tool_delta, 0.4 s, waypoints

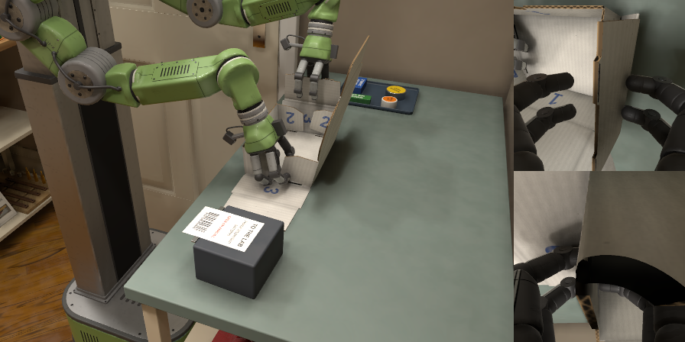R 57 591 857, 39 91 -14, 35 0 94, 0, tips 19 -8 126, 18 4 126, -18 4 130, -18 -10 129. L 128 504 1075, -13 93 -35, 32 37 87, 48, tips 18 32 130, 18 -32 131, -18 -32 131, -18 32 130. Base. Camera 597, 0 55 83, 100 0 0

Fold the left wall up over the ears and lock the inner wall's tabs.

R506500508500499500501t500510495i500484492m500483487r500516489 L499562462500500500501t501499500i500501500m500500500r500500501 B500500500
